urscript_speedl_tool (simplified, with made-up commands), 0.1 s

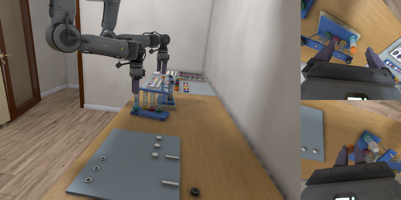R -63 263 940, 1 100 0, -27 1 96, 22. L 89 206 1290, 0 100 0, -28 0 96, 94. Base. Camera 428, 2 31 95, 100 -6 0

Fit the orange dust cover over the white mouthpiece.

right: speedl(in_tool([-0.077, 0.198, -0.052, 0.02, 0.00, -0.35]), a=5)
right: rq_move(255)
left: speedl(in_tool([0.000, 0.000, 0.000, 0.00, 0.00, 0.00]), a=5)
left: rq_move(0)
set_base([0.000, 0.000, 0.00])
